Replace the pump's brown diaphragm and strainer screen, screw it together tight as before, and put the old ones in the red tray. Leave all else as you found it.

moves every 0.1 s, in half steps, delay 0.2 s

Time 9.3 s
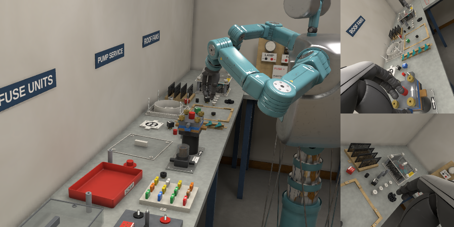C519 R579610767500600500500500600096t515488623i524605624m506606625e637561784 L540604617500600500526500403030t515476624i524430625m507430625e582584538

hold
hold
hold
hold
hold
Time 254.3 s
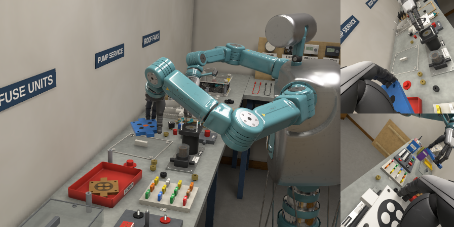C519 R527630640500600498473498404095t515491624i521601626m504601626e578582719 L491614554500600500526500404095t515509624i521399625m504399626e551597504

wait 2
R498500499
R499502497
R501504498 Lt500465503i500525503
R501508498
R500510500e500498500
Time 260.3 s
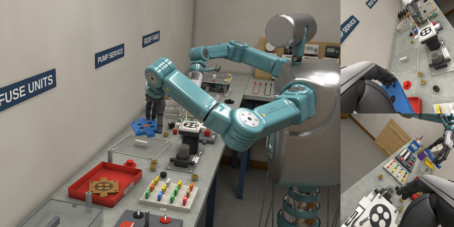C519 R530625646500600500473500404096t515488623i523605625m506607625e582580723 L491614554500600500526500404095t516510624i521399625m504399625e551597504

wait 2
R506486513t500509502i500496501m500496500
R517476529t500514502i500490501m500491500
R533482558t500516501i501489500m500488500
R547502584t500512500m500488500
R554532601t500510500i500492499m501488500e581522566 Lt499465503
R556558602t500512500i500489500m501488500
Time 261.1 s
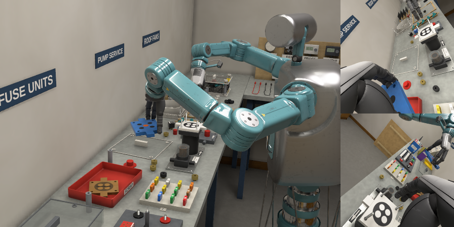C519 R533622652500600500473500404081t515501625i523594626m506598625e587579728 L491614554500600500526500404095t516510624i521399625m504399625e551597504

R552586590t500511500i500488500m500488500
R542604574t500504500i500489500m500489500
R527610550t500502500i500495500m500495500
R515604530t500502500i500496500m500496500e522536510
R508582513t500501500m500499500
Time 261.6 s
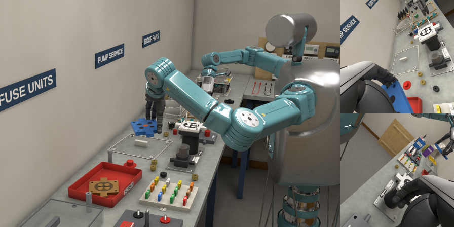C519 R546639676500600499473499404048t515516625i524579625m506579625e608590742 L491614554500600500526500404095t514509624i521399625m504399625e551597504

R504556506t501511498i499493499m500493499
R501528503502500501500t500503500i500498500m500498500
Rt500499500i500501500m500501500
hold
hold
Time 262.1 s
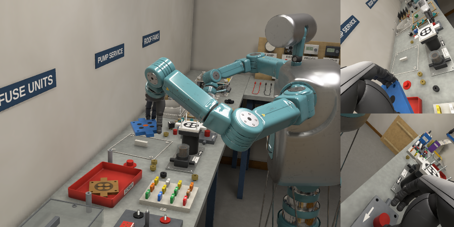C519 R549658680500600500473500404035t515523624i523572625m507573625e611596744 L491614554500600500526500404095t514509624i521399625m504399625e551597504

Ri500501500 Lt502465503
R498506499
R499518497
R501530498
R501536498
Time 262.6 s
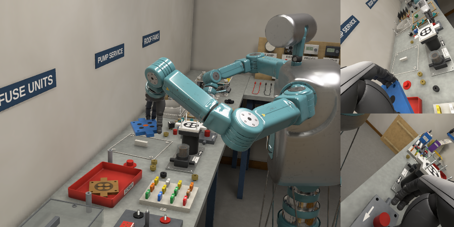C519 R549658680500600500473500404042t515518624i524575625m507576625e610597744 L491614554500600500526500404095t514509624i521399625m504399625e551597504

R500536500t500506500i500495500m500495500
R500532500t500511500i500489500m500489500
R500520500t500512500i500488500m500488500
R500510500t500511500i500488500m500488500
Rt500501500i500499500m500499500
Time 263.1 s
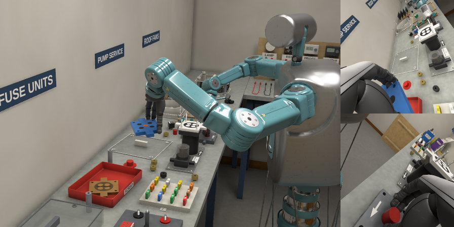C519 R549667680500600500473500404028t515526624i524568625m507568625e609600743 L491614554500600500526500404095t515509624i521399625m504399625e551597504

Rt501506498i499498499m500499499
Rt501513495i499496497m499497497
Rt501514495i499494498m499495497
Rt501515496i499492498m500493498
hold
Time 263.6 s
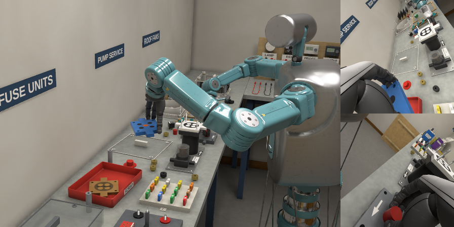C519 R549668680500600500473500404020t515530624i524564625m506564625e609601743 L491614554500600500526500404095t515509624i521399625m504399625e551597504

Rm500493498
hold
hold
R500482500 L507492511500502500500
R500464500 L516484527500504500500
R499448502e505474504 L529482546499506502500
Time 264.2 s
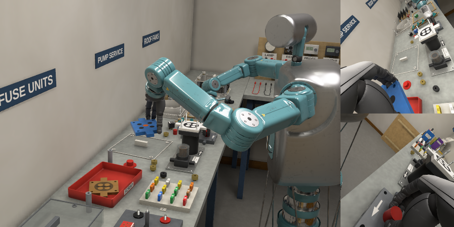C519 R549668680500600500473500404019t515530624i524564625m506564625e609601743 L491614554500600500526500404095t515509624i521399625m504399625e551597504

R503440510e511468506 L537484557499508502500
R506432532 L542488567502508501500
R512430557 L545492572502508501500
R516438577 L546496577500510500500
R518450589 L547496578499510502500
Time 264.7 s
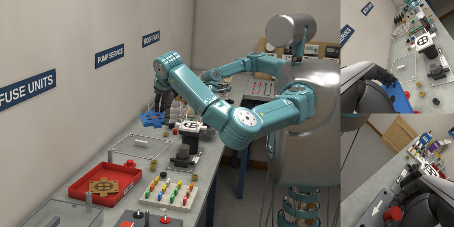C519 R549654683500600500473500404019t515530624i524564625m506564625e613595744 L498610566499600500521500402095t515509624i521399625m504399625e550597506

R520460596499500497500 L548498576501510503500
R521466598 L546500575502510501500
R521474594 L546504575500510500500e476498532
R518480589 L546504577500510500500e475496536
R514486570 L547504578501510503500
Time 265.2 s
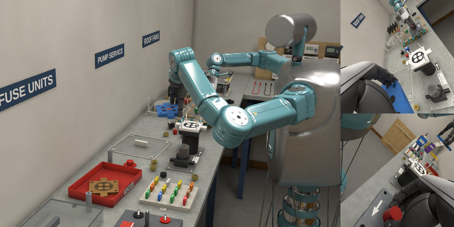C519 R554642706500600499473499404019t515530624i524564625m506564625e626592748 L511609586498600500512500401095t515509624i521399625m504399625e545598512

R511492548 L548506576501510503500
R505496523 L546506575502512501500
R502498507 L546508575502510501500
L546510575502510501500
L546510575501510503500
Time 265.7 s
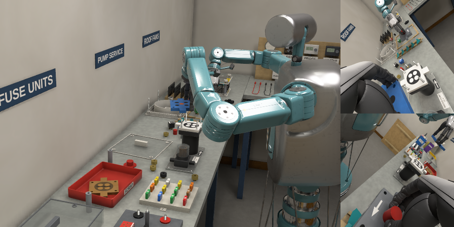C519 R557638722501600499473499404019t515530624i524564625m506564625e631592748 L523611607497600500503500400095t515509624i521399625m504399625e538598523

L548512576501510503500
L548514576500510500500
L546518575500510500500
L544518574502510501500e489498564
L545520572501510503500
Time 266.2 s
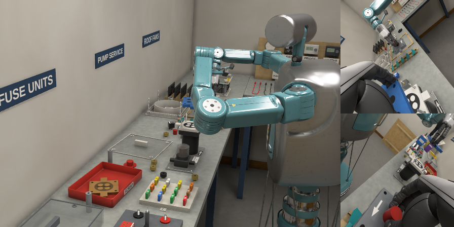C519 R557638722501600500473500404019t515530624i524564625m506564625e631592748 L535614627496600501494500400095t515509624i521399625m504399625e532599539

L545522572501510503500
L547526573502510501500
L545528572502510501500
L544532570502510501500
L542538567501508503500
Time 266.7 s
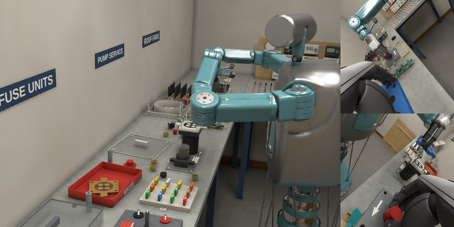C519 R557638722501600500473500404019t515530624i524564625m506564625e631592748 L547620646495600501485500401095t515509624i521399625m504399625e530600558

L541546565501508503500
L537550557502508501500
L522532535
L509512511
hold
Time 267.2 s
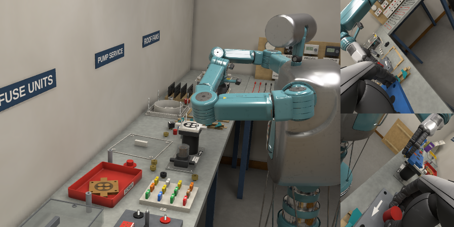C519 R557638722501600500473500404019t515530624i524564625m506564625e631592748 L558631664494600502477501403095t515509624i521399625m504399625e533605574

hold
L498498499
L504512508
L512540521499502502500
L515556524499504502500
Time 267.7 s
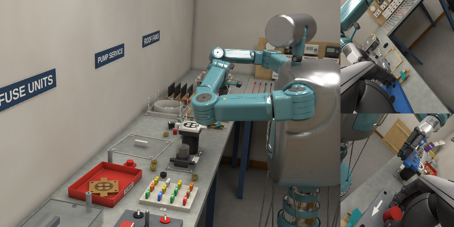C519 R557638722501600500473500404019t515530624i524564625m506564625e631592748 L559632666494600503476501403095t515509624i521399625m504399625e534606576

L512556519t503464503
L507546511502502501500
Rt502514496i498491497 L503538503
L500530500
L500528500
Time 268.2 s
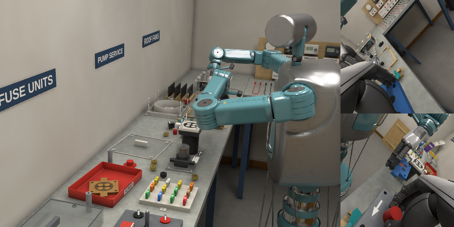C519 R557638722501600500473500404019t515530624i524564625m506564625e631592748 L562645670494600503474501403095t516510624i521399625m504399625e536612579

L500526500
L501528498t500464503
L499528497
L500526500e501508496
L500526500e503506497
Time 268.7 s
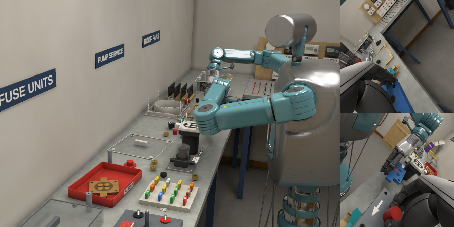C519 R557638722501600500473500404019t515530624i523564625m506564625e631592748 L562652670493600503474501403095t516510624i521399625m504399625e537617578

L500526500
L500526500
L500528500
L500528500
L500526500
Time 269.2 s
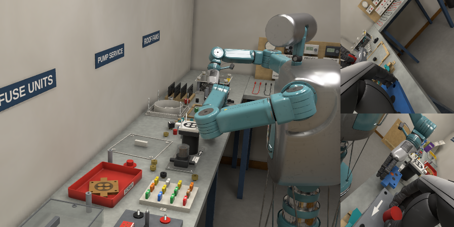C519 R557638722501600500473500404019t515530624i523564625m506564625e631592748 L562660670493600503474501403095t516509624i521399625m504399625e538620577

R500498500 L500526500
L500528500
L500528500
L501526498t499465503i500524503
L501524498
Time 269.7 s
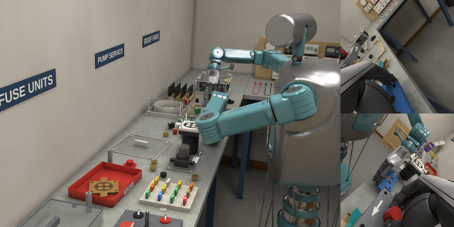C519 R557638722501600500473500404019t515530624i523564625m506564625e631592748 L562667670494600503474501403095t516509624i521399625m504399625e540624576

L500524500
L500520500t500482503i500512502m500506500
Lt501500500i499500500m500501500
L500500500t501501500i500499500m500499500
Rt500514496 Lt501501500i500499500m500498500
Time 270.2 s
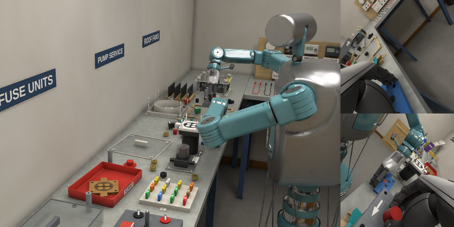C519 R557638722501600500473500404019t515530624i523564625m506564625e631592748 L562674670494600503474501403096t514510624i521399625m504399625e541627576

Lt501500500i500499500m500497500
Lt500501499i500498499m500497500
Lt500504498i500494498m500494499
Li500495497
Lt500502499
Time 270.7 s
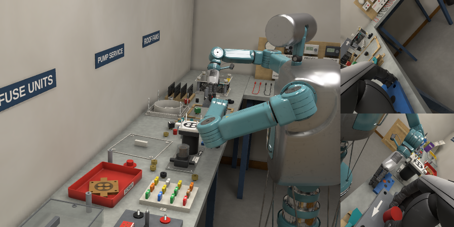C519 R557638722501600500473500404019t514530624i523564625m506564625e631592748 L562674670493600503474502403096t515513623i521395625m504396625e541627576

Li500498498m500499499
hold
L500496500
L500482500
L500468500500498500500t500497502i500501501m500502502
L498460499501488498500t500495502m500504501
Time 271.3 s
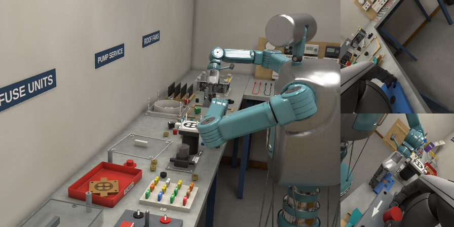C519 R557638722501600500473500404019t514530624i523564625m506564625e631592748 L562673670493600503474501403096t515515621i521395624m504391624e541627576

L496460501501476498500t500497502m500501500
L490466503499456497500t500491503i500505502m500503501
L490474505499438497500t500499500i500499500m500501501
L488482504499426497500t500493502i500504501m500503501e511508523
Rt502514496i499492498 L486486504501420496500t500502499i500498499m500501500e515510530
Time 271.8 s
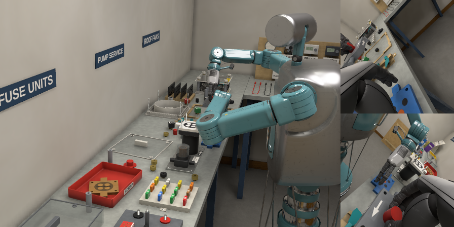C519 R557638722501600500473500404019t514530624i523564625m506564625e631592748 L561664670494600502492501400096t515511623i521397625m504394625e540624576

L486488504501418496500e510492539
L486488504501418496500t500504499e503466547
L486490504503420499500e509466554
L487492502503420499500e515470554
L489496502503428499500e519478551
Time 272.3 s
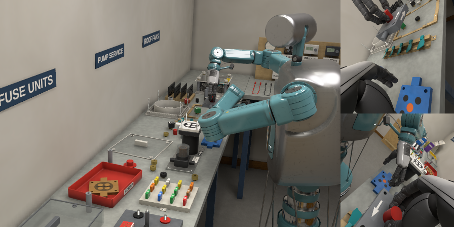C519 R557638722501600500473500404019t515530624i523564625m506564625e631592748 L557660671497600499559501419096t515510624i521397625m504396625e542623585

L489498502503438499500e516474546
L493502502503454499500e514484532
L495502502502470501500
L498504499500486500500
hold
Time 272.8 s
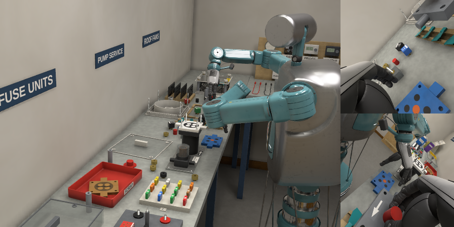C519 R557638722501600500473500404019t515530624i523564625m506564625e631592748 L554659672499600500594501466096t515511624i521396625m504396625e546617597

L500500500
L502500501500500500500
hold
L500500500
Li501499500
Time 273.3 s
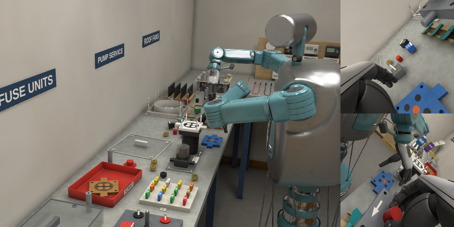C519 R557638722501600500473500404019t515530624i523564625m506564625e631592748 L554660672499600500596501473096t515511624i521396625m504396625e548617598

Lt500501500i502498500m501499500
Li503498500m502498500
Lt500501500
Lt500501500
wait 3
L500518500t500498501i500502501m500502500
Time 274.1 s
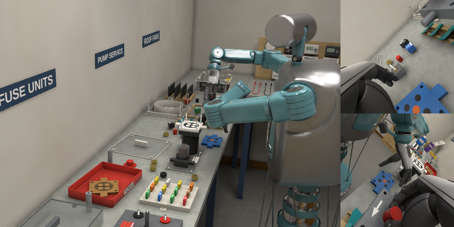C519 R557638722501600500473500404019t515530624i523564625m506564625e631592748 L554660672499600500596501473096t515512623i524394624m506394626e548617598

L500538500
L500548500
L500546500t500497501i500502501m500502500
L500542500t500492501i500507500m500507500
L502536501t500487501i500511500m500512500
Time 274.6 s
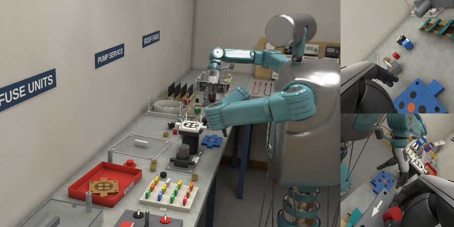C519 R557638722501600500473500404019t515530624i523564625m506564625e631592748 L554666672499600500596501473096t515510624i524397625m506396625e549620598

L500522500i500510500m500511500
Lt500495501i500500501m500502500
Lt500484502i499506502m500505500
Lt501470501i499513502m500511500
Lt501469499i499515501m500513499
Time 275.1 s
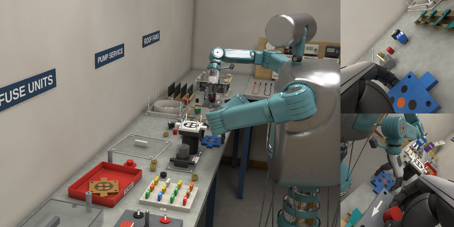C519 R557638722501600500473500404019t515530624i523564625m506564625e631592748 L554673672498600500596502473081t515501625i524405626m506405625e550624597

Li499516500m500515499
hold
hold
Li499515501
L500496500
L500484500
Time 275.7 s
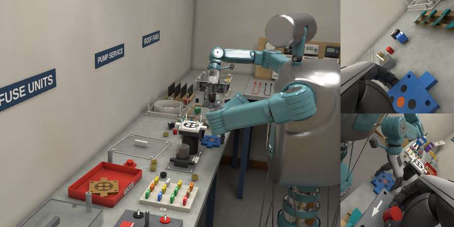C519 R557638722501600500473500404019t515530624i523564625m506564625e631592748 L554673672499600500596501473078t515499626i524406626m506405625e550624597

L500470500
L501464498
L500464500
L500462500
L502462501
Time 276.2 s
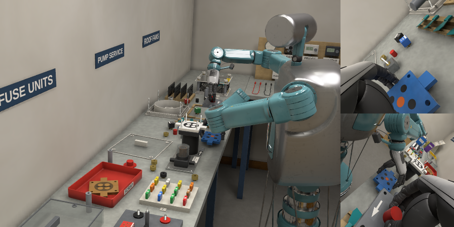C519 R557638722501600500473500404019t515530624i523564625m506564625e631592748 L554668672499600500596501473078t515498626i524405626m506405625e549622597

Rt503514496i499491497 L500460500
L499460502e489464507
L497458501e485450507
L496458501e485446506
L494454500e488446504
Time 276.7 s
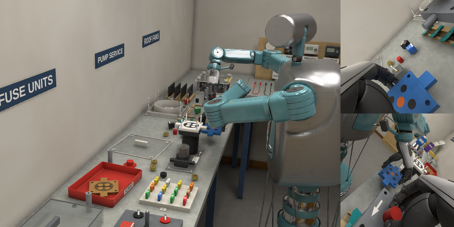C519 R557638722501600500473500404019t516530624i524564625m506564625e631592748 L554657672499600500596501473078t515498626i524405626m506405625e547617599

L487448500e485436499
L481438500e486428497
L476432496e486418491
L475428493e488412485
L474428489e491410482
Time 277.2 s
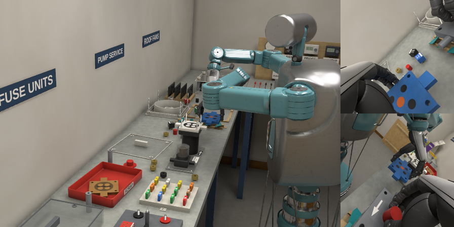C519 R557638722501600500473500404019t516530624i524564625m506564625e631592748 L551643672499600500596501473078t515498626i524405626m506405625e544601599

L473430486e495412477
L472432482e497418472
L474432476e498424463
L474436472e496444463
Re500500500 L471438467e497446459
